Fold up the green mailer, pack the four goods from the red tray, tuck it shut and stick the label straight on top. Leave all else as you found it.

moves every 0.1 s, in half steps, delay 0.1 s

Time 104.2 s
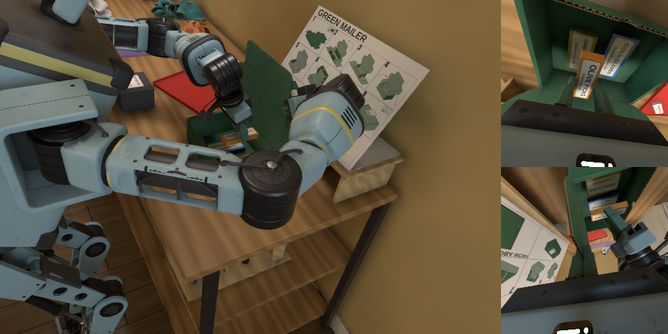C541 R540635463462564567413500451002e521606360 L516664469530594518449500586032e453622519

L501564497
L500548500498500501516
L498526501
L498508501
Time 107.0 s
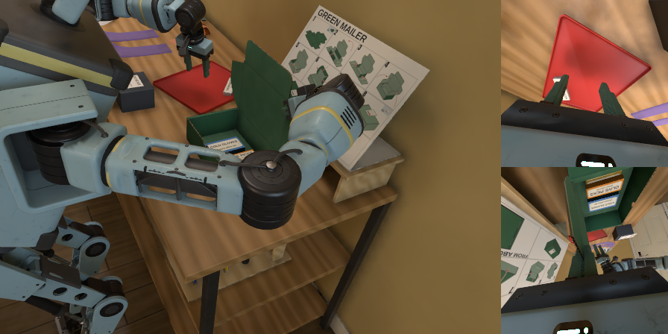C541 R540635463462564567413500451002e521607360 L480663557510597521409501541058e403619565

L585524545502472499500
L581524540502474499500
L576520536502478499500
L563518531502482499500
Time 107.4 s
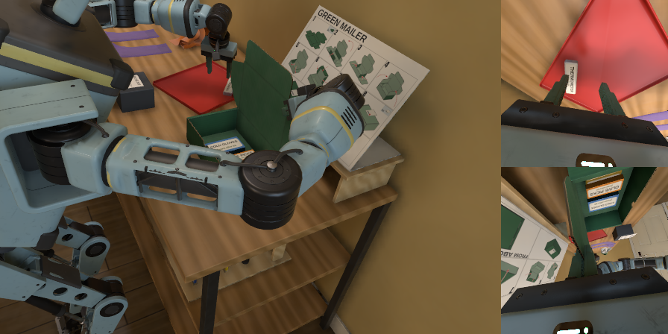C541 R540635463462564567413500451002e521607360 L495668566505597523403500523058e416620559

L537510517502490499500
L514502504501496497500
L504498499
hold
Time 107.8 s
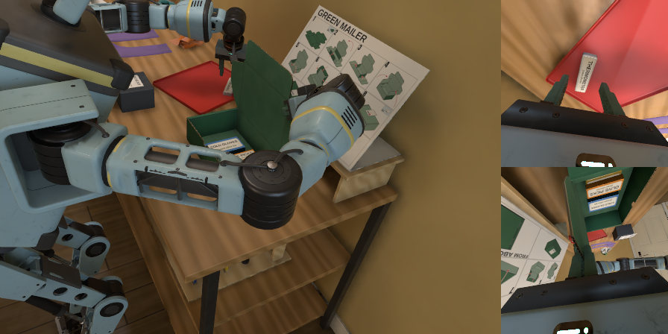C541 R540635463462564567413500451002e521606360 L503671570503597523401500514058e425620554

hold
hold
L502500499
hold
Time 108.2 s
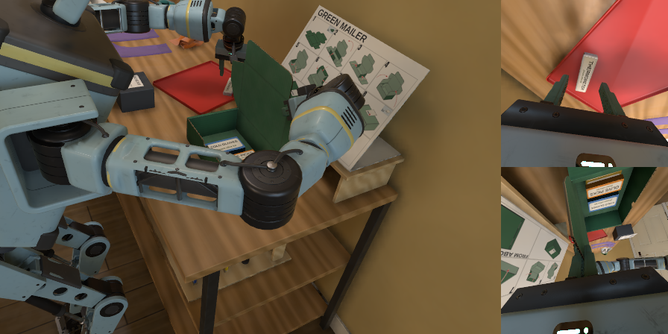C541 R540635463462564567413500451002e521606360 L504671570504597524401500514058e425620554

L502500499
hold
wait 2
L501524508
L501548516
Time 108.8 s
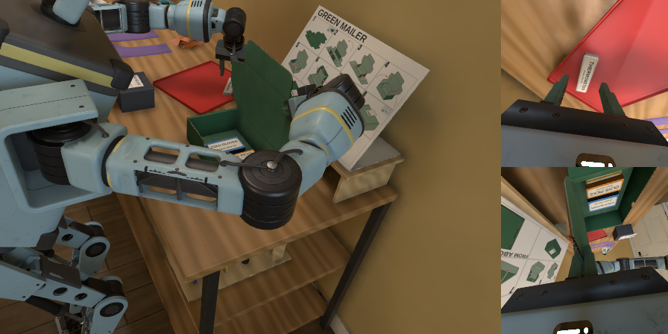C541 R540635463462564567413500451002e521606360 L504671570504597524401500514058e425620554

L502554518e502516495
L501544515
L501534510500502500500
L501528508
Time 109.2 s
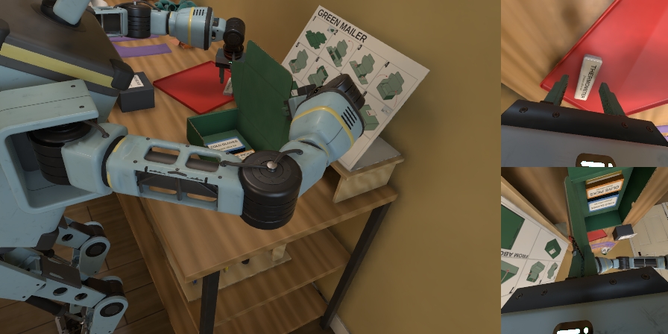C541 R540635463462564567413500451002e521607360 L504681574504597524401500514058e426624553

L502516506
hold
hold
L498500501500500500460
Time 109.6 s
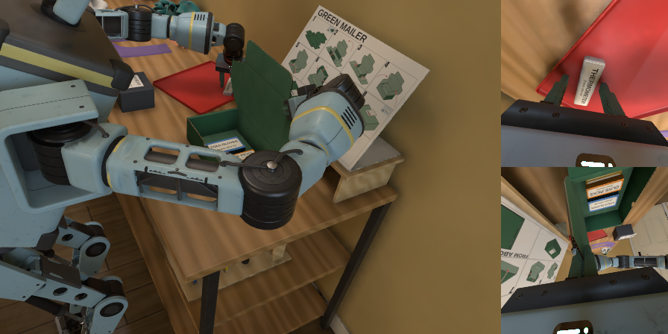C541 R540635463462564567413500451002e521607360 L504685575504597524401500515058e426626552

L498500501500500500460
L500502500500500500460
L500500500500500500465
hold
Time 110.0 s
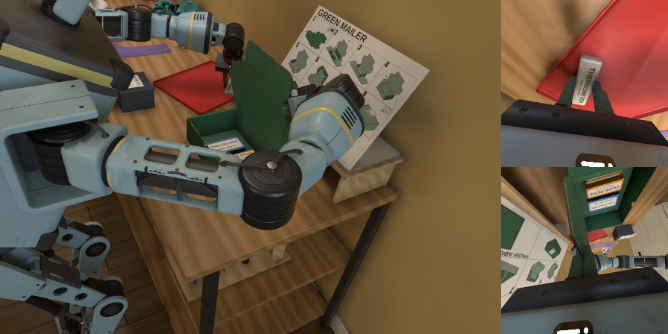C541 R540635463462564567413500451002e521607360 L504685575504597524401500515031e426626552

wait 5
L498500501
hold
hold
hold
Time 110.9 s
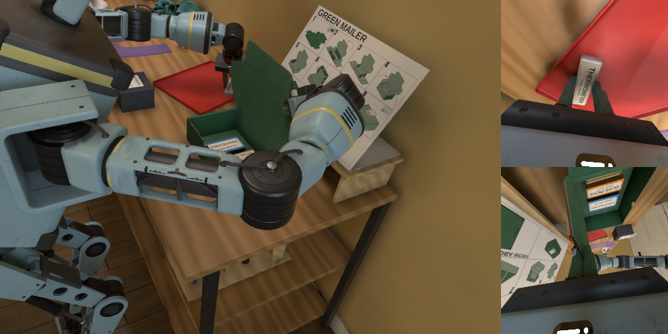C541 R540635463462564567413500451002e521607360 L504685575504597524401500515031e426626552

L497458499
L492418494500502500500
L473408484500508500500
L452428470500514500500e450470538
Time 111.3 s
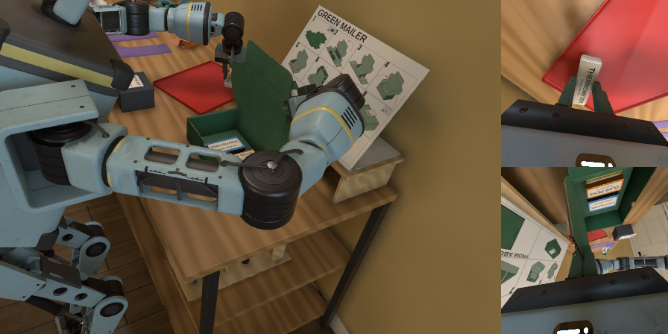C541 R540635463462564567413500451002e521607360 L503673574504597524401500517031e424622554

L435452457500520500500e432478542
L423472448499524503500
L418482446499526503500
L417484444498526501500
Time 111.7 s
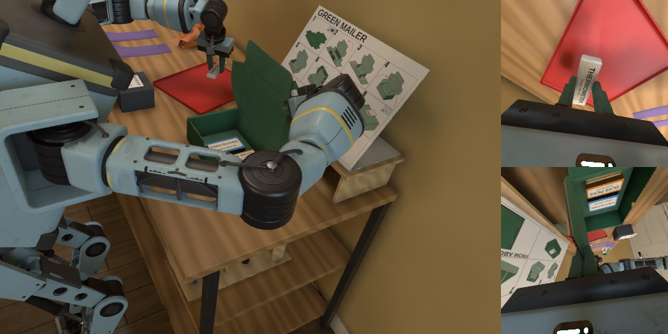C541 R540635463462564567413500451002e521607360 L488663564508597523405500532031e410618562

L422486438498528501500
L434486432499528503500
L468490418499526503500e492494503
L501494409499526503500e531498492
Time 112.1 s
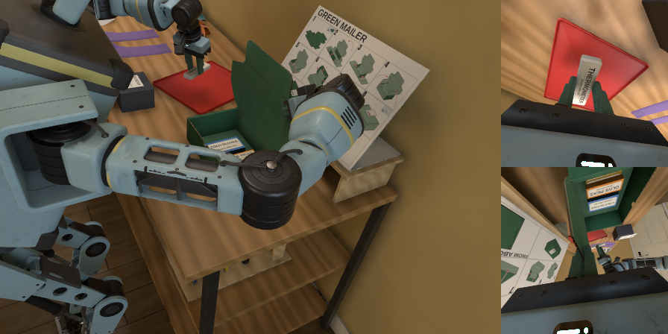C541 R540635463462564567413500451002e521607360 L473660550513597521414500551031e396618567

L529498406500524500500e559502482
L543500409500520500500e574504475
L548500412500520500500e578504469
L548500412498518501500e578504463
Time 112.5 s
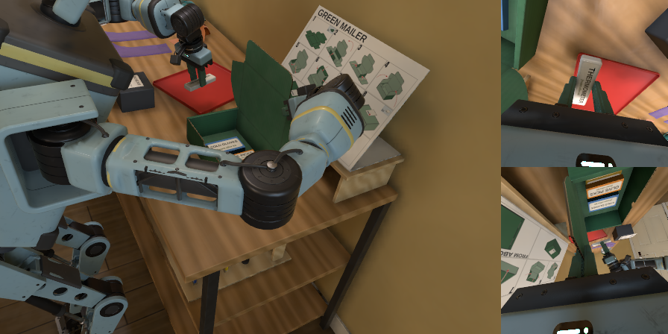C541 R540635463462564567413500451002e521606360 L480659529516597519424500565031e407618564

L548500412500518500500e575502460
L549500409499520498500e575500453
L548500412499520498500
L548498412500518500500
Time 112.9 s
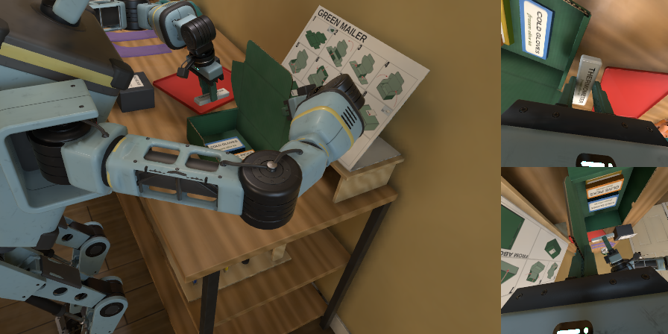C541 R540635463462564567413500451002e521606360 L491659510518597516434500575031e424618555

L548500412500518500500
L548508412499520498500
L540532425499516498500e546510448
L529558444500512500500
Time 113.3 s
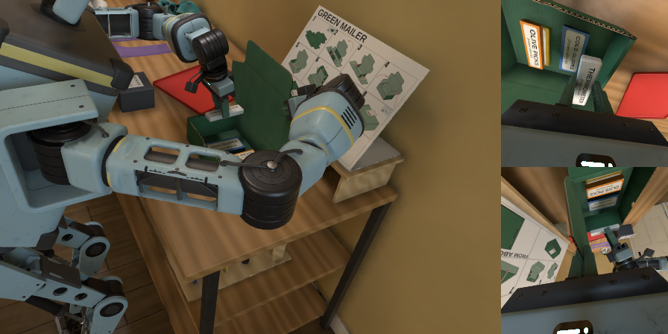C541 R540635463462564567413500451002e521606360 L501661490520597513446500584031e439619542

L519570468
L507570489
L499560498499502498500
L498544501499502498515
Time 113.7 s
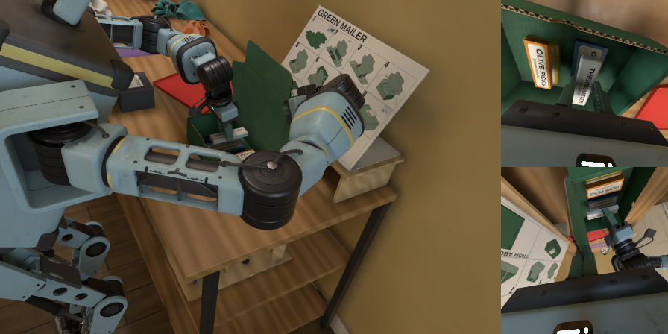C541 R540635463462564567413500451002e521607360 L505676484521597513449500586031e443625535

L500524500
hold
hold
L500492500
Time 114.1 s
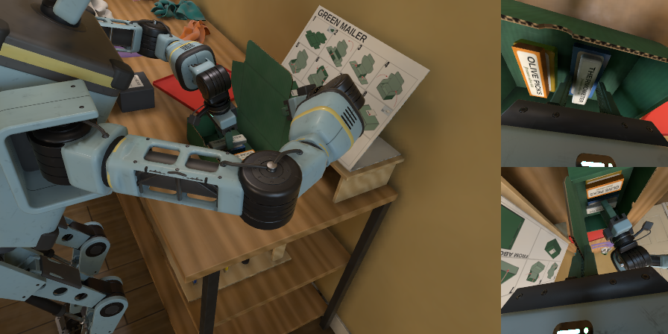C541 R540635463462564567413500451002e521607360 L505680484521597512450500586046e442629535

L498456501e504472505
L498418505500502500504e505452509
L491404516499510496500e491450524
L482414529497518492504
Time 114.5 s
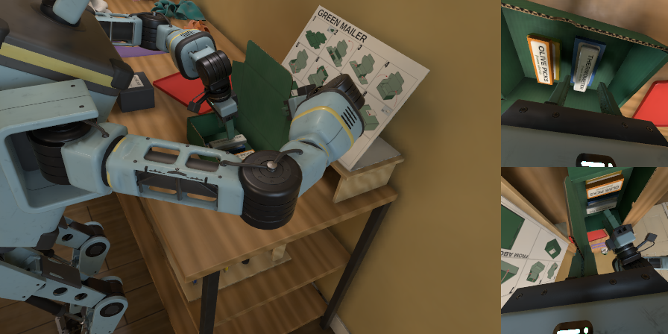C541 R540635463462564567413500451002e521606360 L504668485522597512451501587050e443623536

L476434542496526489500
L472454548496530489505
L470468548496532489500
L470472548495532487504
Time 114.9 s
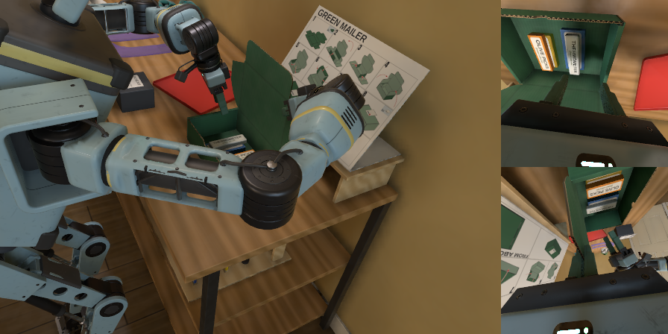C541 R540635463462564567413500451002e521606360 L499654494532595504470507595059e433617548

L472472548495532487500
L474472547495532487500
L478472548495532487500
L483470548495532487503
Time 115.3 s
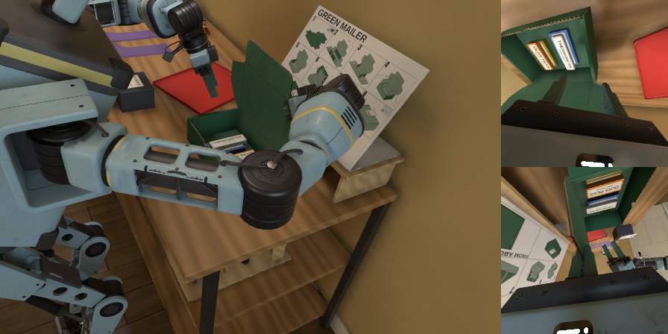C541 R540635463462564567413500451002e521606360 L493648505542590491496511599063e417617559

L489470548495532487500e434492529
L493468549497532486500
L498466549497532486500
L500468549495532487500
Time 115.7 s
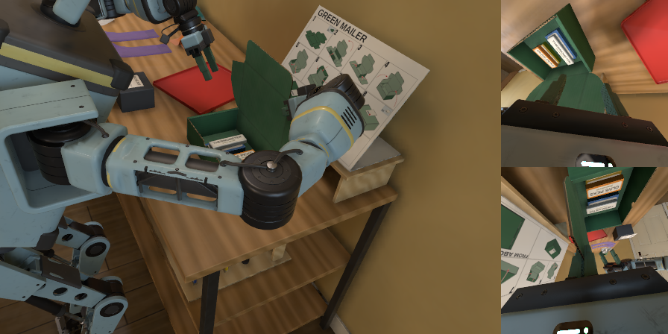C541 R540635463462564567413500451002e521607360 L490641516548585478521513597066e402616566

L506472549495534487500
L514474548495534487500
L526480546495532485500
L538484542495532485500
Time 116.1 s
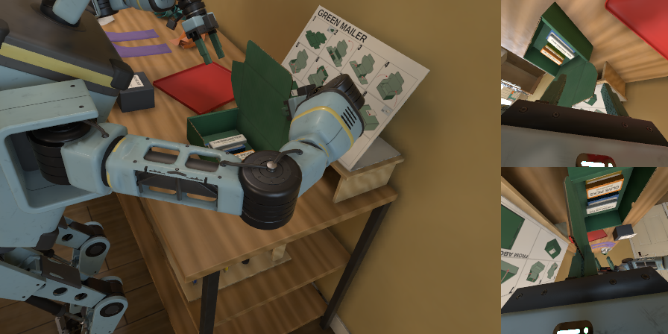C541 R540635463462564567413500451002e521607360 L492634527550579463546512588066e396617567

L551492538497532486500
L561498536497532486500
L563504531497532486500
L563510523497532484500
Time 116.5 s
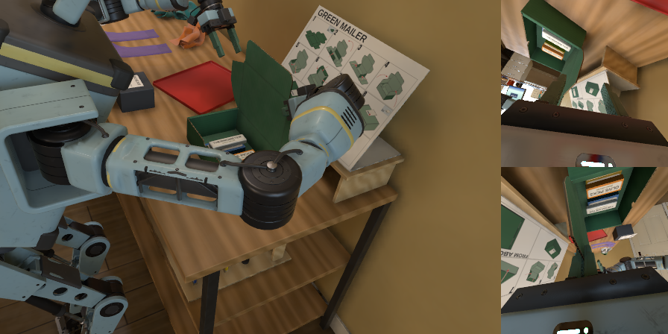C541 R540635463462564567413500451002e521607360 L504633536547572449567509574066e404619565

L557520506497530486500
L549530490498528488500
L540538474498526488500e547514469
L530542469497520491500e534514476
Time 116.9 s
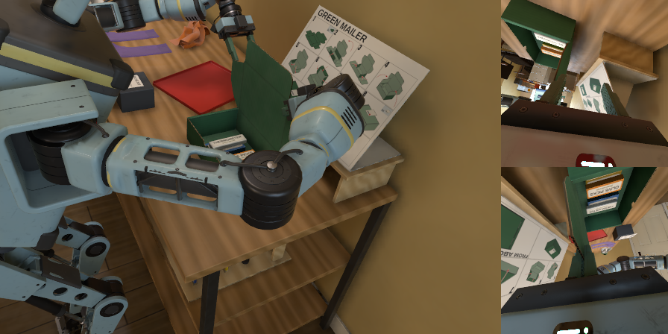C541 R540635463462564567413500451002e521607360 L516638536541566437582503557066e419622558

L518528479498510494500
hold
hold
hold
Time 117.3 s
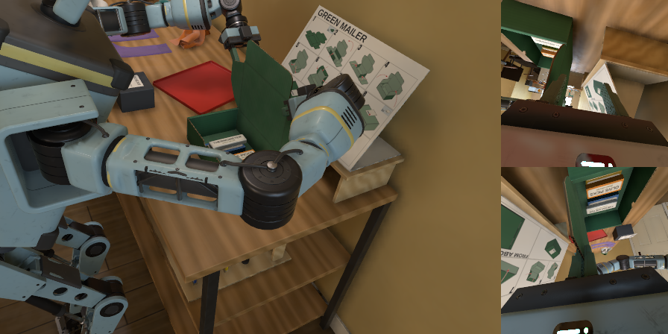C541 R540635463462564567413500451002e521606360 L519643532539564434586500551066e424624554

L478504480500502500500
L460508459
L459506448
L467502441
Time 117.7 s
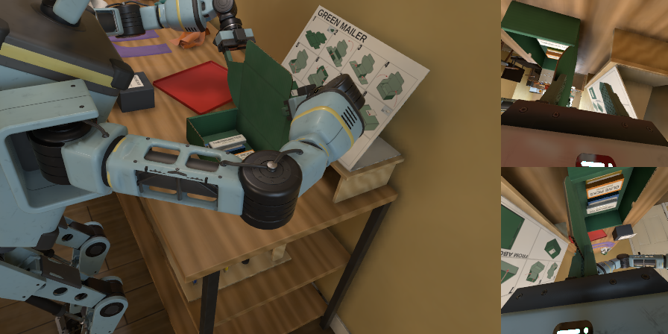C541 R540635463462564566413500450002e521607360 L513644527539564434586500550066e419626556

L484500434
L500500430
L515500433e520500489
L527500442
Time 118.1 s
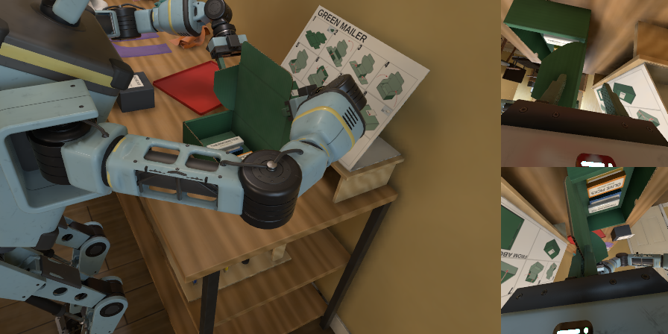C541 R540635462461564566414500449002e521607360 L511644513538564434587500550066e415629557

L536498456
L536500469
L523500481
hold
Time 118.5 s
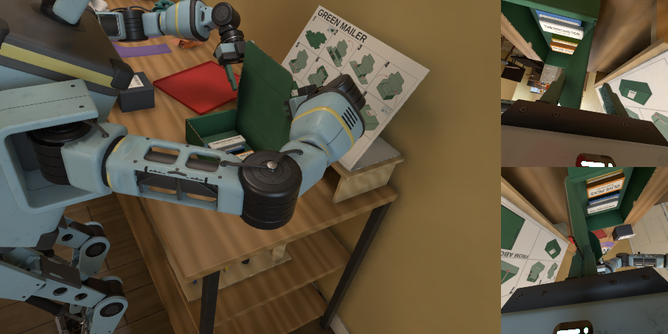C541 R540635462462564566413500450002e521607360 L517644505538564433587500550066e422629554

L503500501
L503500501502500499460
L502500499502500499460
L500500500500500500460
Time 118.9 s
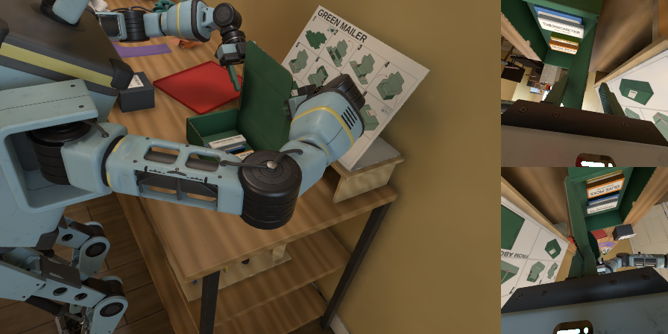C541 R540635463462564567413500451002e521607360 L518644505538564434587500550050e423629553

L501500502500498500460
L501500504500498500471
hold
hold
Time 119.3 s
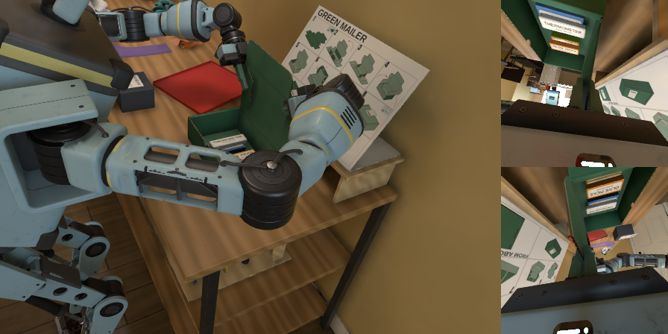C541 R540635463463564567413500451002e521606360 L517644505538564434587500549008e423629553

hold
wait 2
R499500498500500500522
hold
hold
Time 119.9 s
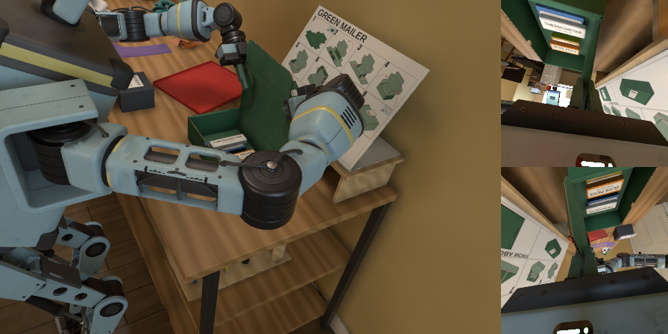C541 R540635463463564567413500451010e521606360 L518644505538564433587500549007e424629553

hold
R508486487
R523462463
R535448448
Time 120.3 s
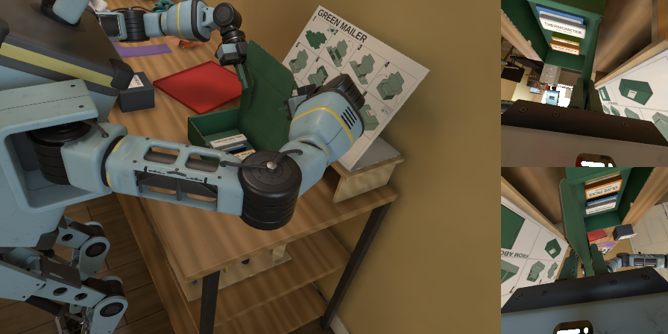C541 R541634462463564567413500451024e521606359 L518644505538564434587500550007e423629553

R543448452
R548478473500500500476
R552524503e512502540
R542564511e507518532 L502500499
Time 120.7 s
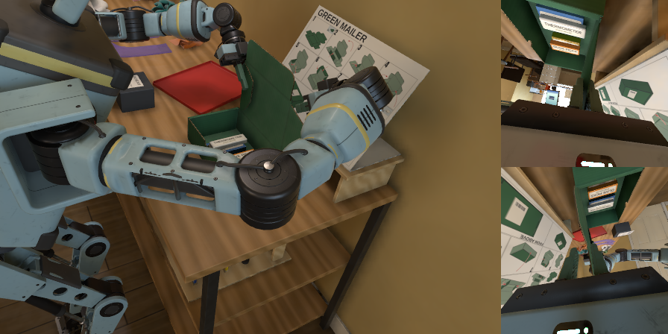C541 R550625452463564567413501451024e521603358 L517644505538564434587500550007e423629553

R521584493500502500500e503532501
R492576475501504497500 L499500498501500497500
R458552470502502495500 L494500496502500495500
R435524476505500490500 L492500494505500490500
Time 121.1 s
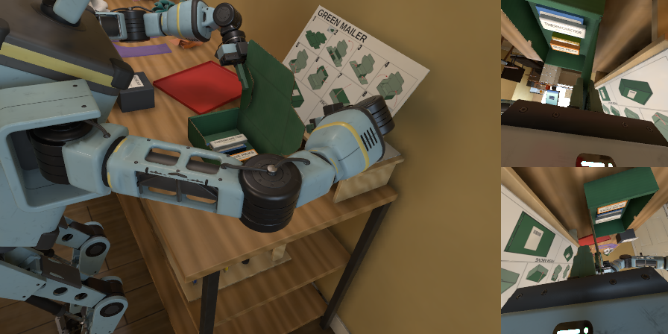C541 R553642450464564568412501452000e520610354 L518644505539564434587499550007e423629553

R427512483507500485500 L487502494507500485500
R423512492511500482500e472500431 L484504491510498480500
R423516503512500479500 L482504489511498477500
R425520511511500477500 L482506489511498477500
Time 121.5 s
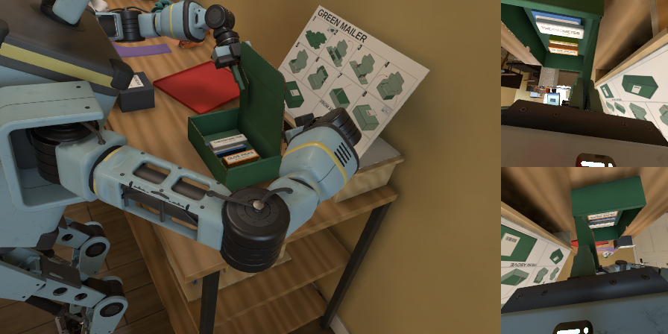C541 R540645447471564572413513453000e515611342 L515644503545564438586487549007e418630555

R429524516512498475500 L482508489511498477500e463506517
R436528518514498474500 L481510487514498474500
R446532514516498473500 L479512488516496471500
R461530509516500473500 L478514486515498470500
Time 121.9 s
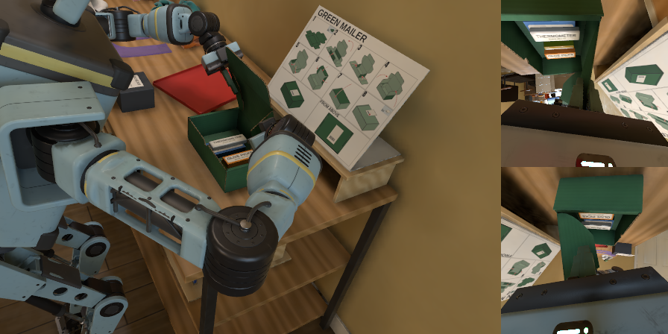C541 R525650450483561578417534455000e511612333 L510645501557561445582465546007e410632559

R475530502513500477500 L478514486515500470500
R484530497509498484500 L480516486515500470500
R485532494504498492500 L480518486515500470500
R492522477497502497500 L483516487513502470500
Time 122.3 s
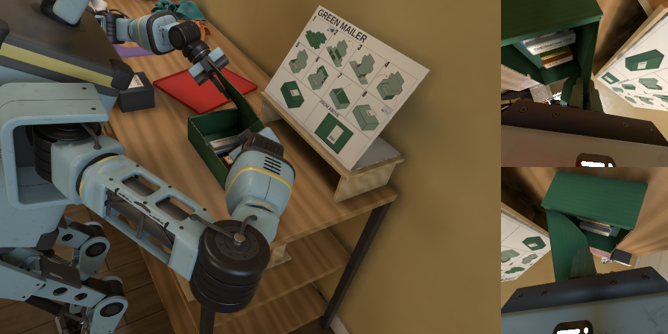C541 R518656451493554584425552460000e508615329 L506649498571553453570441540007e402636561

R501502447491504499500 L486514490511502475500
R506470432487506498500 L489510493507500483500
R503436440484508497500
R504416461480510496500
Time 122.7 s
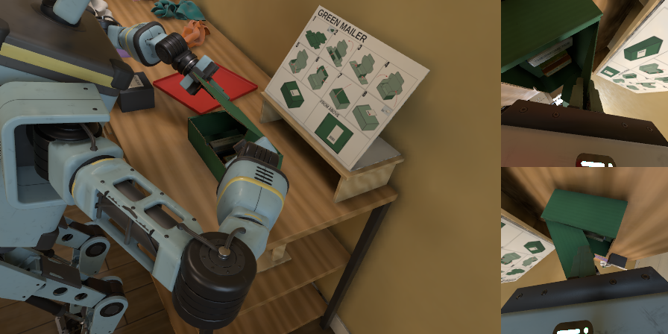C541 R518656441496559581425552459000e502613322 L502652496579544458559426533007e396642561

R506406485477512495500e508460504 L500500500
R502408506477512495500
R495414523477512495500 L500500500
R482432540478512497500
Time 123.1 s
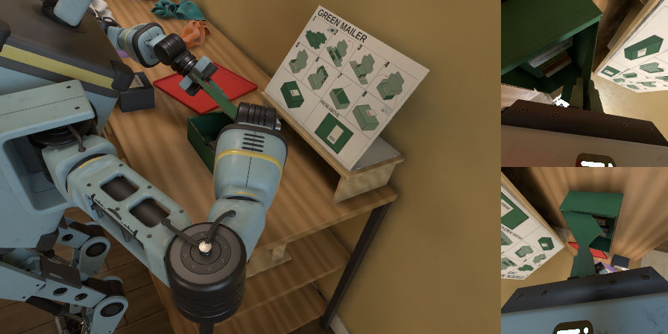C541 R518637436505571571423548458000e502605322 L502652496579544458559426533007e396642561

R466456554480510496500
R454476562482508496500
R447488562486508496500
R459492546490506497500
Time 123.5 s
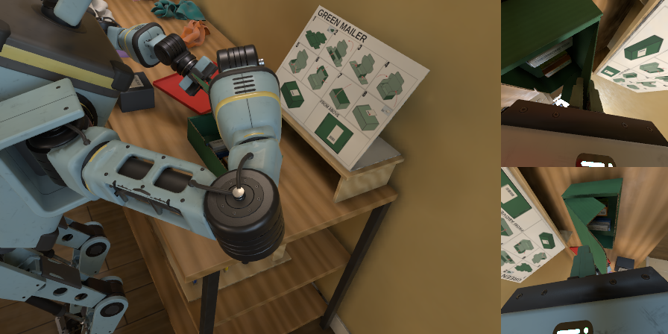C541 R511626447512580558421543456000e513596340 L502652496579544458559426533007e396642561

R480496522
hold
hold
hold
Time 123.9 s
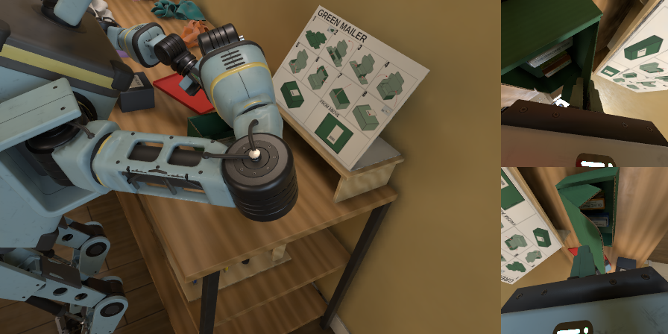C541 R506625454515583554420543457000e517592350 L502652496579544458559426533007e396642561

Le495486504
Le498468511
Le501460515
Le503462514
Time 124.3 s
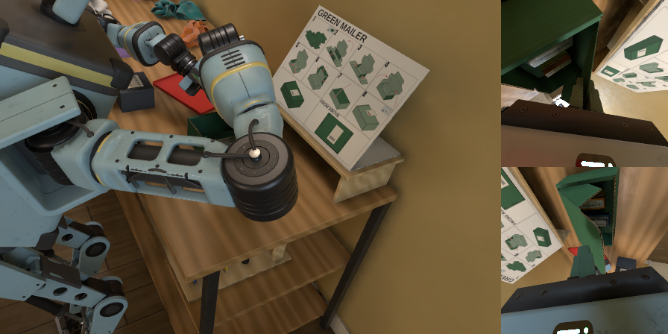C541 R506625454515583554421543457000e517591349 L502652496579544458559426533007e396636563

Le502462512
L500500500e503462509
Le504466507
hold
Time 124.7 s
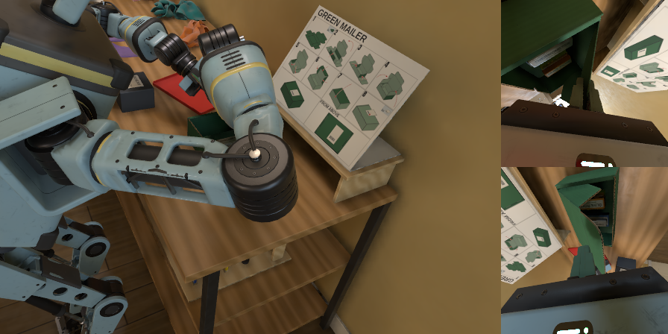C541 R506625454515583554421543457000e516591349 L502652496579544458558426533007e397629565

hold
L501500502
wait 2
R475524515
R449546530
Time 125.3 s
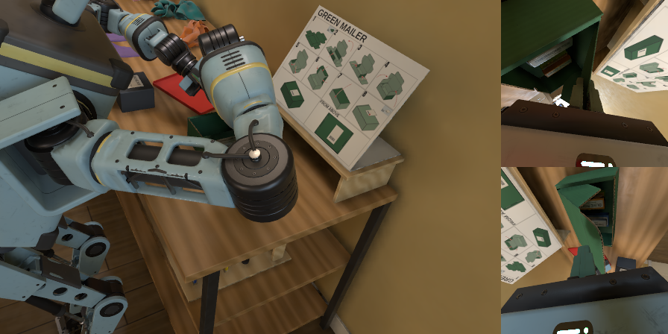C541 R506625453515583554421543457000e516591349 L502652496579544458558426533007e397627565

R441552545
R445548555e518502583
R450552557e515508588
R453558560e513516588 L503494497
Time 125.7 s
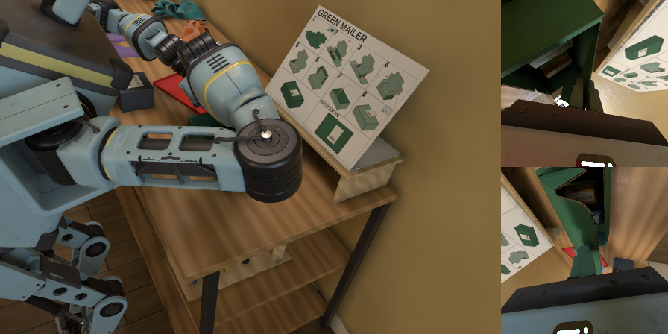C541 R495635462515583554421543457000e520592363 L502653496579544457558425532007e397627565

R459562558
R466562554
R486554547 L502494495495498498500
R507544538 L499496492497500497500
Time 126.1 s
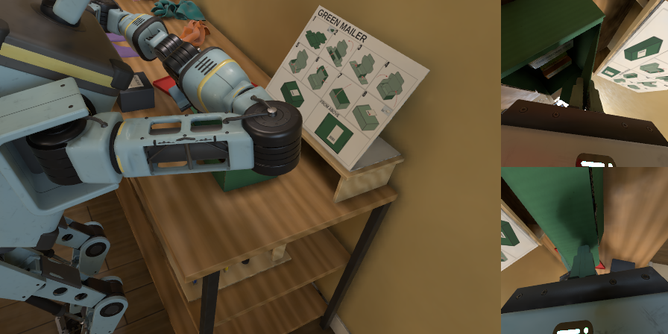C541 R486647474515583554421543457000e522597381 L502653497579544458558425532007e397627565

R520540529 L494502489501500489500
R522538520 L491508486506500479500
R514534510 L489514485510500473500
R503530503 L486518484511502471500
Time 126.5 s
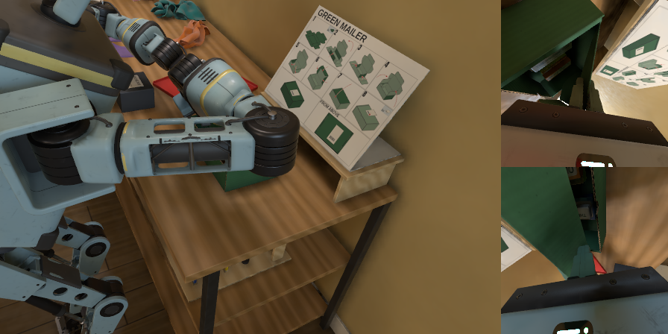C541 R488656480515583554420542456000e522603386 L501654496583539461552419528007e395632565

R492524496 L486522484511502469500
R485518494 L487522486511502471500
R492508496 L490516491506502481500
R499494496502500499500
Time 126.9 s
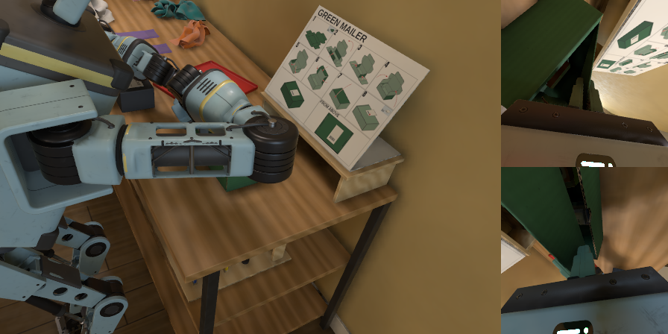C541 R486662479514583554420542456000e522607386 L499659494590526464534408519007e388645560

R495470487e502476487
R492448477501500502500e502462476
R512438485502498506500e500464464
R534442499502496512500e501470453
